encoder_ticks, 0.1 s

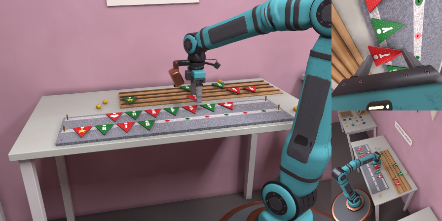R joints -14 -11 121 -1 70 -63, 514 109 66, 0 -1 -100, -97 23 -1, 82. Camera -554 694 499, 86 -36 -38, -39 -92 -3
1892,1924,3419,2042,2845,1334,82

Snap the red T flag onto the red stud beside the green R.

1792,1908,3433,2048,2849,1432,72
